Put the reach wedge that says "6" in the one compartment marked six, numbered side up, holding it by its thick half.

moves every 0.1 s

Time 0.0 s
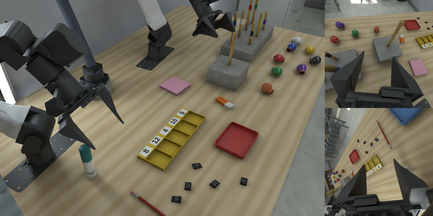C539 R474606356561577480426545449075 L556613486541562433414503450075

hold
R503500499503504499500
R507501497509511498500
R513503495516519496500
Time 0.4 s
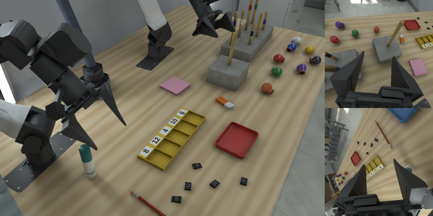C539 R476607356560578480423549460075 L556613486541562433414503450075

R518505493521527494500
R521509491524531493500
R522513490526533493490
R522516490526533493500
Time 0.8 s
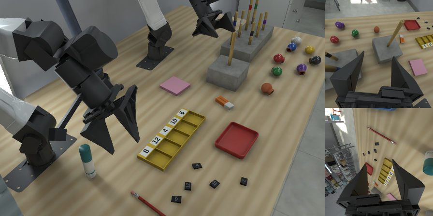C539 R484611352558579481422561514065 L556613486541562433414503450075

R524519491526533493486
R524521490526532493500
R525522489526533493490
R525524489526533493500
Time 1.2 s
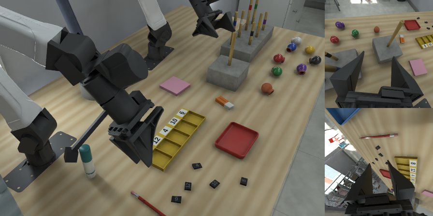C539 R493620348557581483446552566045 L556613486541562433414503450075

R525525490526533493489
R524526490526533493500
R523526490526532493500
R522524491524530494500
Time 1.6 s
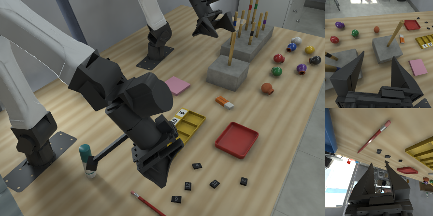C539 R502631345557581487487525596034 L556613486541562433414503450075

R519520492521527495500
R516515494516521495500
R513511495513517496500
R509507497508510498500
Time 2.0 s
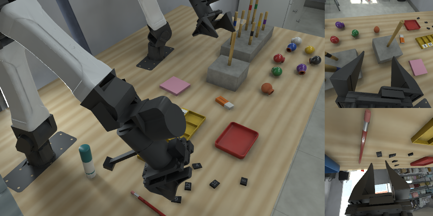C539 R508636343558581488515504599034 L556613486541562433414503450075

hold
hold
hold
R506506500500501499500
R510512502
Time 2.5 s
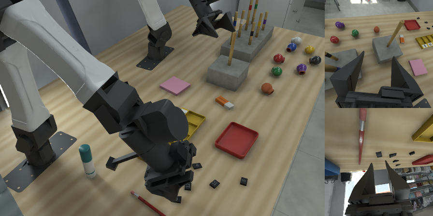C539 R509637343558580488516503599034 L556613486541562433414503450075

R509515502499500499500
R505514503
R502512502
R501509501500500500500
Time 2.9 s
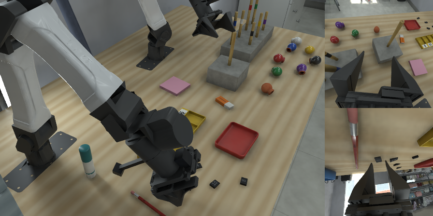C539 R512642343559580487517503599034 L556613486541562433414503450075

hold
R500503501
hold
hold
R500502501500500500467
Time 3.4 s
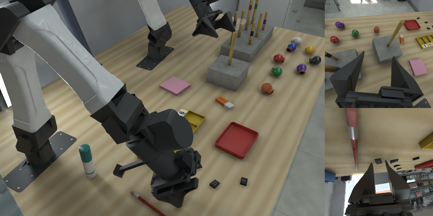C539 R512643343560579487517504599030 L556613486541562433414503450075

hold
hold
hold
R499499504
R500491509501498501500
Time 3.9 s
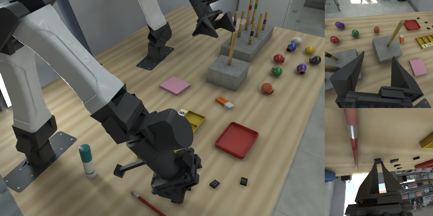C539 R512643343560579487517504599014 L556613486541562433414503450075

R503483518501494500500
R507476528500487499500
R510476540499483499500
R511479548500481499500
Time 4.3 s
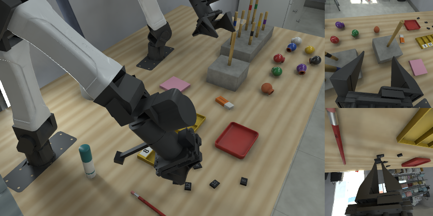C539 R514636354560580496502503600014 L556613486541562433414503450075

R511484552500482499500
R510488555500482500500
R511491556500483500500
R511493556500484500500
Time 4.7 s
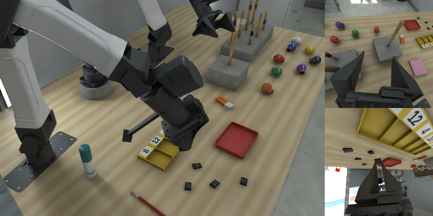C539 R518631375560579512477503597014 L556613486541562433414503450075

R511497555500484500500
R510500555500483500500
R509504555500482500500
R508507552500481500500
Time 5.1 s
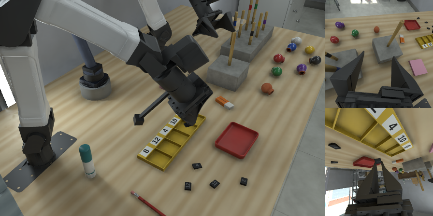C539 R522630397556579525456503590014 L556613486541562433414503450075

R508510544500482500500
R507510533500484500500
R505510524500486499500
R503508515500490499500
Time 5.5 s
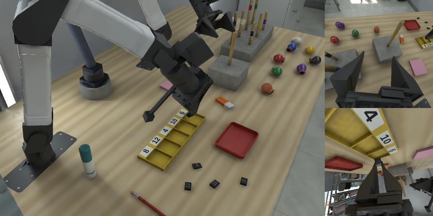C539 R525634411549579537437503577014 L556613486541562433414503450075

R502505508500493500500
hold
hold
R500501502
hold
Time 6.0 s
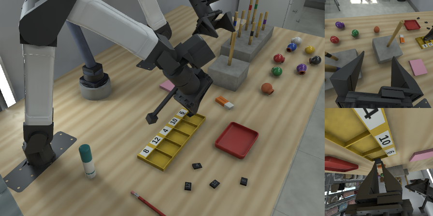C539 R525636413547579540432503574014 L556613486541562433414503450075

R502504501500500499500
R504510500500500498500
R504514499500499498500
R501515501500499499500
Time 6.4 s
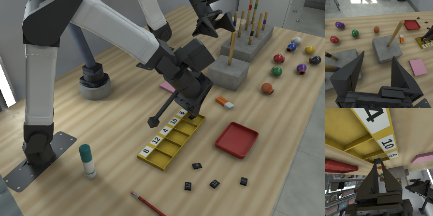C539 R526639413549578540432504573014 L556613486541562433414503450075

R500512501
R501509499
R501506499
hold
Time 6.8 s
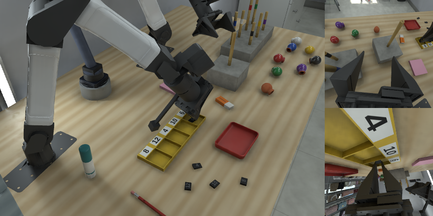C539 R527641413549577540432505573014 L556613486541562433414503450075

hold
hold
R499503499500500501510
R499503499500500501508
hold
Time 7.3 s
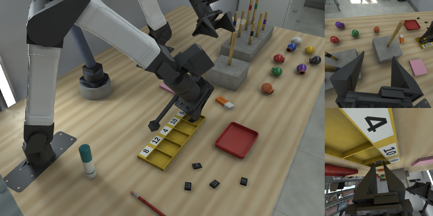C539 R527641413549577540432504574022 L556613486541562433414503450075

hold
R499497500
R499487499
R497472495500500500516
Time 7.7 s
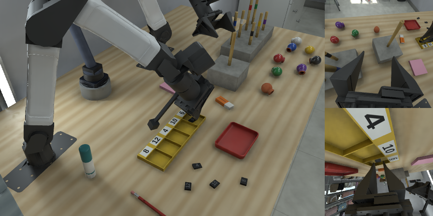C539 R526639413548578540432504573022 L556613486541562433414503450075

R493455493
R489450489
R486458486
R487474488
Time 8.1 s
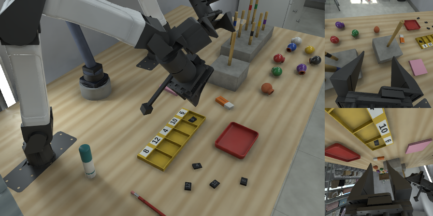C539 R521622408549577540432504573038 L556613486541562433414503450075

R492488493
hold
hold
hold
